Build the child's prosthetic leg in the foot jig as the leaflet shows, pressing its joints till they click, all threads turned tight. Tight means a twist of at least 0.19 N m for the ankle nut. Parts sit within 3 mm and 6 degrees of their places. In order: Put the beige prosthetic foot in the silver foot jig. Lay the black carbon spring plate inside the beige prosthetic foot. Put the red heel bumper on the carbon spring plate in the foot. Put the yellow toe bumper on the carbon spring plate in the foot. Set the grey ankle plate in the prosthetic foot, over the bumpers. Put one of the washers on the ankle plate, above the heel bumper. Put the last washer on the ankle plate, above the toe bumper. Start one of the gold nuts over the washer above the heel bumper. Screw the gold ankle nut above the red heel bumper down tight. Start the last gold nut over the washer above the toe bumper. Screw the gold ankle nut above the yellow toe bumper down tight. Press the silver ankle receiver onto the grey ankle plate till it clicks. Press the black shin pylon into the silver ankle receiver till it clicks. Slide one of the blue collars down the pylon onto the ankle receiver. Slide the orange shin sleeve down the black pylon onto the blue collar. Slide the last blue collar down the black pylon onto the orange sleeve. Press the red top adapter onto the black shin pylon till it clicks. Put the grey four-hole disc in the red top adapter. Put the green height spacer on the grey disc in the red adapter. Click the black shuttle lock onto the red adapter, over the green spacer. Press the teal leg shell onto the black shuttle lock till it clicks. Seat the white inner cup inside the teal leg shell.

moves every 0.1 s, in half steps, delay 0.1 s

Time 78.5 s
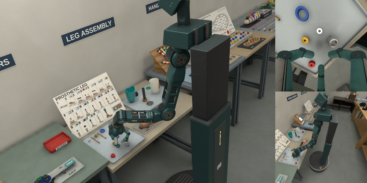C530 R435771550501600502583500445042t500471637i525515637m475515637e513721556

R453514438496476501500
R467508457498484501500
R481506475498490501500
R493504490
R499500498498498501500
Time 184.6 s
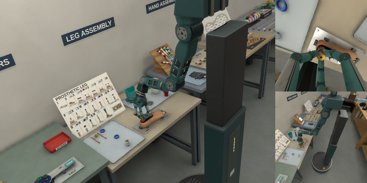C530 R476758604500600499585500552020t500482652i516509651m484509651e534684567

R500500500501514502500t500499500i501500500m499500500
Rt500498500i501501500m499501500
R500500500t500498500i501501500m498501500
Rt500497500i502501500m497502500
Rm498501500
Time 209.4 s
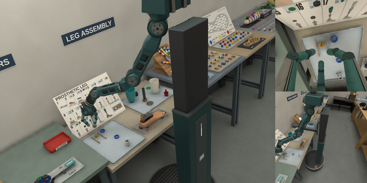C530 R393754590500600500600500507037t500473652i523514652m477513653e473675586

R498534501e500536500
R501546502e500542500
R500550500e496538501
R500546500e497538500
R500536500e502542499
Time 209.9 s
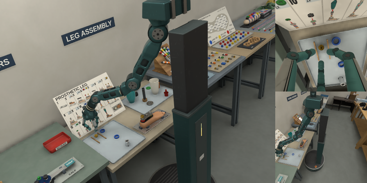C530 R393765590500600500600500507037t500473652i523514652m477513653e472686586

R500522500e507540500
hold
hold
hold
hold
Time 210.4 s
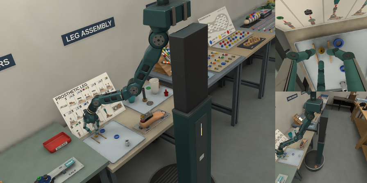C530 R393769590500600500600500507037t500473652i523514652m477513653e473691586

hold
R500510500t500504500i497498500m503498500
R502520499t500503499i496498499m505497498
R503532498500498500500t500501500i499499500m502499500
R502536499t500502499i498499499m502499499
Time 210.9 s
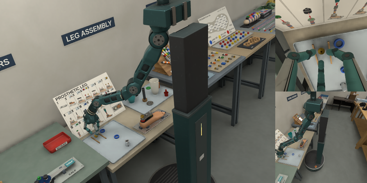C530 R393772590500600500600500508031t500476652i521512652m480512652e471690586

R500530500t500506499i494496498m506496498
R501520502t500500501i499500500m501500500
Rt500503499i496497498m505497498
Rt500498501i503501502m497502502
R502500499
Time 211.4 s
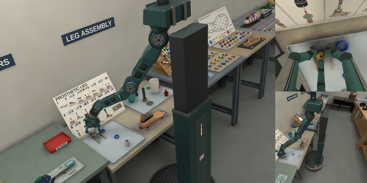C530 R393778590500600500600500508024t500479652i517510651m484509651e468688587

Rt500501501i501501502m499500502
Rt500507500i495497500m506497500
Rt500511500i490494500m510494500
Rt500504498i494497497m506497497
Rt500506496i490494494m510494494
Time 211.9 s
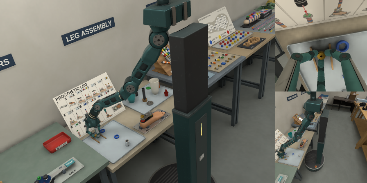C530 R393778590500600500600500508020t500482654i517510654m484509654e468688587

R500502500t500509494i486492491m514492491
Rm513493493
Ri487493493m512493493
hold
hold
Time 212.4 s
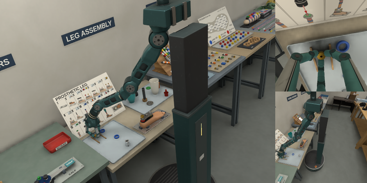C530 R393778590500600500600500508019t500482652i516509652m485509652e468687587

R500484500
R502472503500496500500
R507474510500486500500
R514482519500472500500
R521488532502456499500
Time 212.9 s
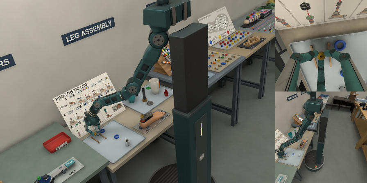C530 R394773591500600500599500516019t500482652i516509652m485509652e473691588

R527496540502442499500
R528496544500434500500
R528492544498430501500
R528488544500430500500
R528486544500432500500
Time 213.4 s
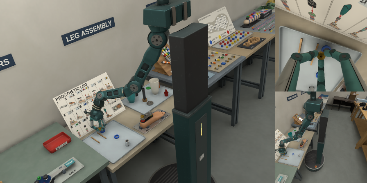C530 R402771602499600500574500567019t500482652i516509652m485509652e474690597

R528484544499432498500
R528482544499430498500
R531482544502430499500
R531482544502432499500
R530484543502432499500
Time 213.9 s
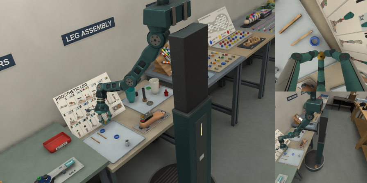C530 R410767614499600500518500598019t500482652i516509652m485509652e468684606

R529484541502434499500
R525484536500440497500
R520486530499450498500
R514490522500466500500
R510494513502480499500
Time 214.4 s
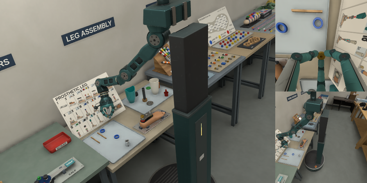C530 R417763624499600499464500593019t500482652i516509652m485509652e463678612

hold
hold
hold
R500500500500500500500
B499500500
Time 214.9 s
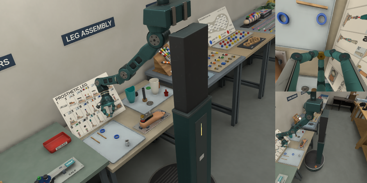C530 R417762625500600500458500591019t500482652i516509652m485509652e463677612

B493500500
B482500500
B468500500
B456500500
Ri488492493m511492493 B447500500
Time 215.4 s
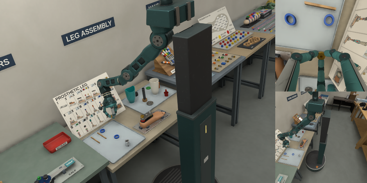C530 R426763617500600500458500591019t500482652i516509652m485509652e472677603

Ri488492493m511492493 B442500500
Ri488492494m511492494 B439500500
Ri488492494m511492494 B439500500
Ri488492494m511492494 B443500500
Ri488491493m511492494 B449500500
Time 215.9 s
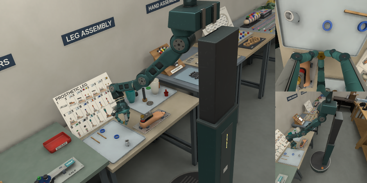C530 R450762593500600500458500591019t500482652i516509652m485509652e495677581

Ri488491493m511492494 B458500500
Ri488491493m511492494 B470500500
Ri488491493m511492494 B483500500
Ri488491493m511492494
Ri488491493m511492494
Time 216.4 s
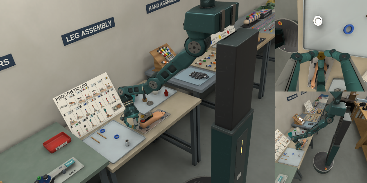C530 R461762583500600501458499591019t500482652i516509652m485509652e506677571

Ri488491493m511492494
Ri488491493m511492494
Ri488491493m511492494
Ri488491493m511492494
Ri488491493m511492494
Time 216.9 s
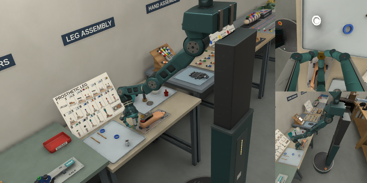C530 R460762584500600500458500591019t500482652i516509652m485509652e505677571

Ri488491493m511492494
Ri488491493m511492494
Ri488491493m511492494
R502496499i488491493m511492494
R502484499i488491493m511492494e500486500
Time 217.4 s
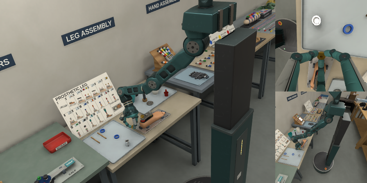C530 R460762584500600500458500591019t500482652i516509652m485509652e506677571

R500470500i488491493m511492494e498468501
R498464501i488491493m511492494e498460501
R500470500i488491493m511492494e498468501
R500484500i488491493m511492494e500482500
Ri488491493m511492494e500494500
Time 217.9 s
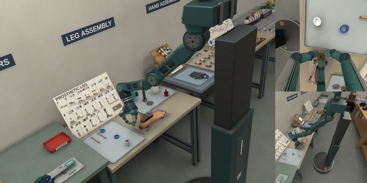C530 R460755584500600500458500591019t500482652i516509652m485509652e505669571

Ri488491493m511492494
Ri488491493m510491494
Ri488491493m510491494
Ri488491493m510491494
R504498502503496508500i488491493m510491494
R506498505506492515500i488491493m510491494
R513496510514480525500i488491493m510491494
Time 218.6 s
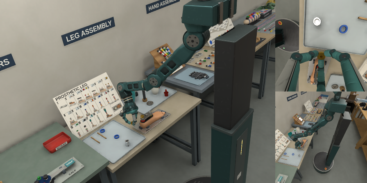C530 R461755584494600502456495590019t500482652i516509652m485509652e511675568

R518490517521468532500i488491493m510491494
R525486524527456530500i488491493m510491494
R527484532531448521500i488491493m510491494
R526486538533442510500i488491493m510491494
R527486540532440499500i488490493m510491494
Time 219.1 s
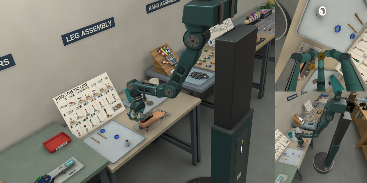C530 R467751592468593518427464558019t500482652i516509652m485509652e529688559

R529488541530438490500i489490493m510491494
R530490543527438482500i489490493m510491494
R528492544522438476500i489490493m510491494
R528496544514438469500i489490493m510491494
R527498542506440465500i489490493m510491494
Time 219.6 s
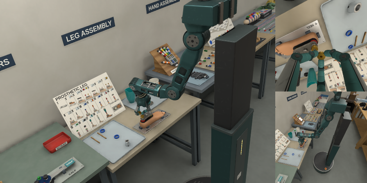C530 R475749604473594519404473499019t500482652i516509652m485509652e530688559

R523500540498442464500i489490493m510491494
R525502539492442466500i489490493m510491494
R525504539489440468500i489490493m510491494
R525506536488442474500i489490493m510491494
R523506533491448484500i489490493m510491494
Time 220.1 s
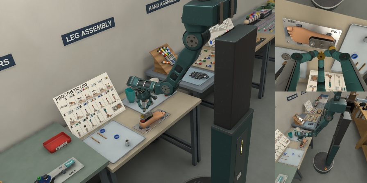C530 R482750615496600503415498447019t500482652i516509652m485509652e523683566

R518504524494462492500i489490493m510491494
R512502513499476496500i489490493m510491494
R506502508502486499500i489490493m510491494
Ri489490493m510491494
Ri489490493m510491494
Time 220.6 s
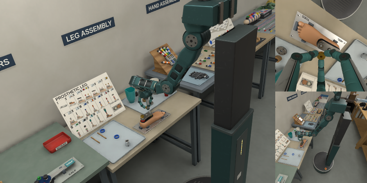C530 R485751619500600500429500430019t500482652i516509652m485509652e525684567

Ri489490493m510491494
Ri489490493m510491494
Ri489490493m510491494
Rt500510495i489490493m510491494
Ri489490493m510491494
Ri489490493m510491494
Ri489490493m510491494
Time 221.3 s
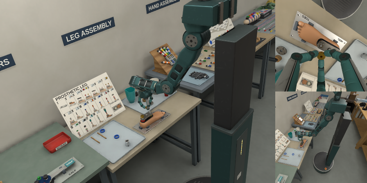C530 R485751619500600500429500430019t500482652i516509652m485509652e525684567

Ri489490493m510491494
Ri489490493m510491494
R503500500i489490493m510491494
R510504497i489490493m510491494
R516508495i489490493m510491494
R516512495498500501500i489490493m509491494
R513514498i489490493m509491494
R509516498i489490493m510491494
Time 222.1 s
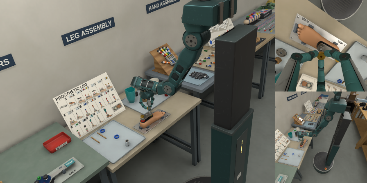C530 R488753618500600500429499430019t500482651i516509652m485509652e528685566

R504516499i489490493m510491494
R500512500i489490493m510491494
R500512500i489490494m510491495
Ri489490494m510491495
Ri489490493m510490494
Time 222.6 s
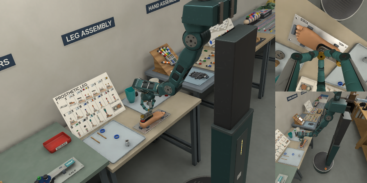C530 R489756618500600500429499430019t500483651i516509652m485509652e528685566

Ri489490493m510490494
Ri489490493m510490494
R502500499t500509496i489490494m510490494
R500504500i489491494m510491494
R500508500499510498500i490491494m509491494
R500506500499550498500i490491494m509491494
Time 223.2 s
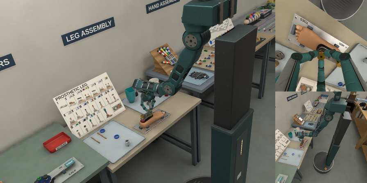C530 R489757618500600499427500432019t500483651i516509652m485509652e527685567

R500502500500590500500i490491494m509491494
R500502500500608500500t500508496i490491494m509491495
R500502500499610498500i490491494m509491495
R500500500499610498500i490491494m509491495
R501500502500612500500i490491494m509491495
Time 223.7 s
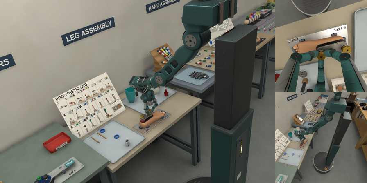C530 R489758618500600500402500521019t500482651i516509651m485509652e516672581

R503500500500612500500i491491495m509491495
R503500500499610498500i491491494m508491495
R501502502499610498500i490491494m508491495
R501502502500610500500i490491495m509491495
R503500500501610502500i490491495m508491495
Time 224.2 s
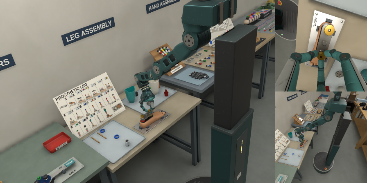C530 R489758618501600500470501595019t500482651i516509651m485509652e520668590

R502500499501610502500i491491495m508491495
R502502499501612502500i490491494m508491495
R500502500500612500500i490491494m508491495
R502502499500610500500i490491494m508491495
R502502499503610500500i490491494m508491495
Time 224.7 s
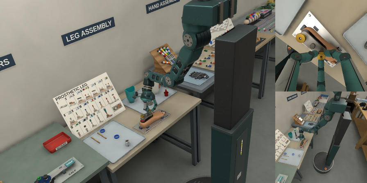C530 R489758617501600499567501574019t500482651i516509652m485509652e535683578

R502502499503612500500i490491494m508491495
R502502499503612500500i490491494m508491495
R502502499503612500500i490491494m508491495
R502502499502608499500i490491494m508491495
R502500499502602499500i490491494m508491495
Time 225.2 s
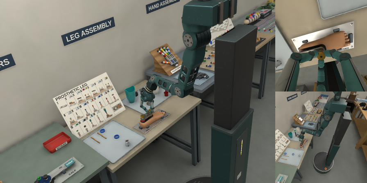C530 R489758617500600498598499479019t500482651i516509651m485509652e544691562

R502502499503594498500t500508497i491492495m507492496
R500502500504564499500t500504499i496496498m503496498
R500502500504528499500t500499500i501500500m499500500
hold
Rt500498500i501501500m499501500
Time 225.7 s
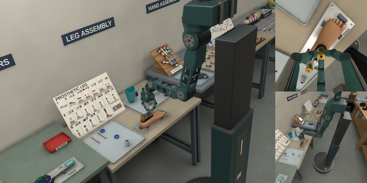C530 R489758617500600499577499436022t500480652i518510652m484509652e545692557

Rt500498500i501501500m498501500
Rt500498500i502501500m497501500
hold
Rt500499500m497502500
Rt500498500i501501500
hold
R500500500500474500500i501501501m499501501
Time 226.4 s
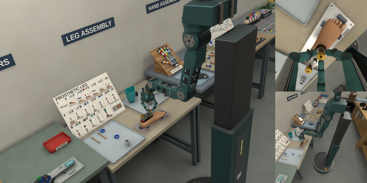C530 R489758617500600499577499436030t500476652i520512652m480512652e545693557

R502498499500436500500
R501498502498414501500
R501498502498398501500t500499501
R501498504501388502500
R500498503501384502500
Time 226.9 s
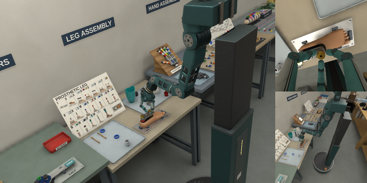C530 R489758617501600500599499513032t500475653i521512653m479512653e543690565

R500496503498384501500
R500496503498384501500
R498498501500384500500
R498500501500384500500
R498498501500384500500
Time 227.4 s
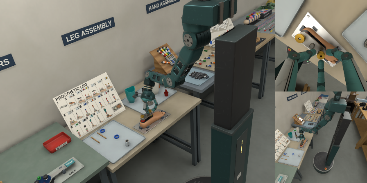C530 R489757618500600500534500594032t500475653i521512653m479512653e531679582

R499498498500384500500
R499500498499384498500
R499500498500386500500
R499498498500384500500
R500500497500384500500
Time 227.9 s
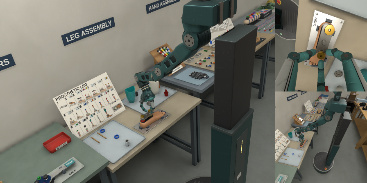C530 R489757618499600500431500573032t500475653i521512653m479512653e516668588

R499500498500384500500
R500502497500384500500
R500502500502384499500
R502504499503386500500
R502504499500384500500t500504500i496498500m504498500
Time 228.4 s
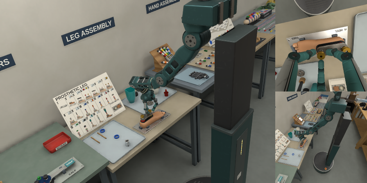C530 R489757618499600499404499472032t500475653i521512653m479512653e521679573

R502504499500384500500t500510500i492495500m508495500
R502502499501396502500t500513500i489494500m511494500
R502500499503438500500t500504499i495497498m505497498
Rt500505496i492495494m509495494
R500504500500498500500t500508494i488493492m514492491
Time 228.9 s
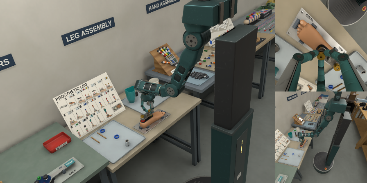C530 R489758618500600500446500416020t500482653i516509653m484510653e531687563

Rt500509495
Rm512493493
R502498499500512500500
R500498500500554500500
R500500500500594500500
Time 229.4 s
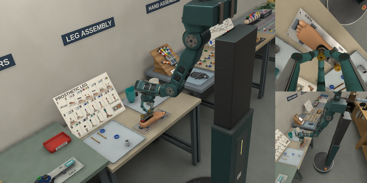C530 R489758617500600500432500427019t500482652i515509652m484509652e528686565

R498500501499612498500
R500498500499616498500
R500498500500616500500
R500498500500616500500
R500498500499616498500
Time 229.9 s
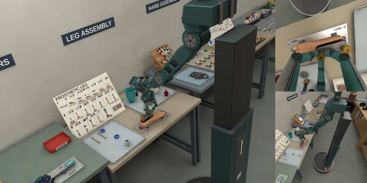C530 R489758617500600500403500526019t500482652i515509652m484509652e516672582

R501498502499616498500
R501498502500616500500
R501498502500616500500
R503500500498616501500
R503500500500616500500
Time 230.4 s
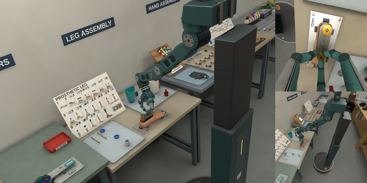C530 R489758618500600500479500598019t500482652i515509652m484509652e521670589

R502500499500614500500
R502500499501616502500
R503500498501616502500
R503500498500616500500
R503500498502616499500
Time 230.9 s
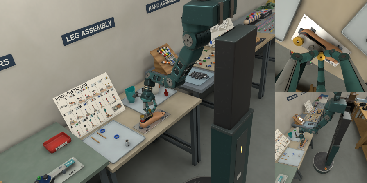C530 R489758618500600499577500563019t500482652i515509652m484509652e537685576

R503500498503616500500
R503500498503616500500
R503500498502614499500
R502500499502604499500
R502500499504594499500
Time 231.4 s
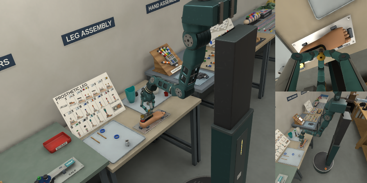C530 R489758618500600498593499464019t500482652i515509652m484509652e545692560

R502498499504570499500t500504498i494497497m506496497
R500498500503534500500t500500501i499500500m501500500
Rt500499500i501500500m499500500
Rt500499500i501501500m499501500
Rt500498499i502501499m498501499
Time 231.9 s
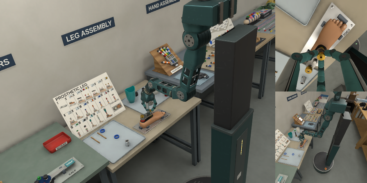C530 R489758618499600499577500436023t500480653i517510653m483510653e545692557

R502500499t500498499m498501499
Rt500496500i503502500m497502500
Rt500497500
hold
Ri502501500
R500500500500480500500
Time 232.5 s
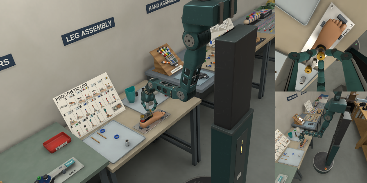C530 R489758618500600499577500436030t500476652i520512652m480512652e546693557

R502498499500444500500
R500498500500418500500
R501498502500402500500
R500498503500390500500m499501500
R500496503500384503500
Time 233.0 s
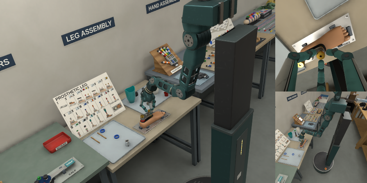C530 R490758617501600500600499497031t500476652i521512652m480512652e543690565

R500496503500384503500
R498498501500384500500
R498498501500384500500
R498498501500384500500
R500498500500384500500
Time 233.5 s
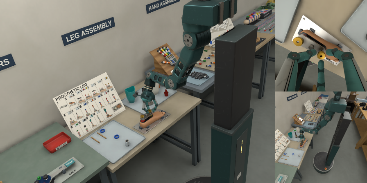C530 R489757618500600500548500588032t500476652i521512652m479512652e532680582

R500500500499384498500
R499500498499384498500
R499498498500384500500
R499498498500384500500
R499500498500384500500
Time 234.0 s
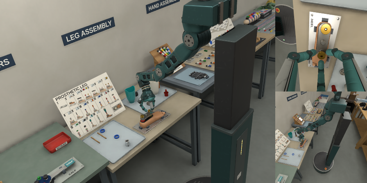C530 R489757618500600500443500582032t500476652i521512652m479512652e517667588

R499502498500384500500
R502502499500384500500
R500502500500384500500
R502502499501384502500
R502502499501384502500t500501500i499499500m501499500
